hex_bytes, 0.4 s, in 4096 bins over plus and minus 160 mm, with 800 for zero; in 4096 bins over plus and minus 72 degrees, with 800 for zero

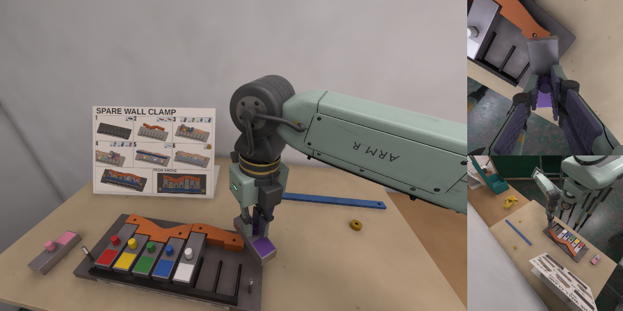R 41 328 252, 1 100 0, 90 -1 43, 15. Base. Camera 481, 0 54 84, 100 0 0

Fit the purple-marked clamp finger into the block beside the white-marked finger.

90945E88B7FF7F8B0FFFF800800800
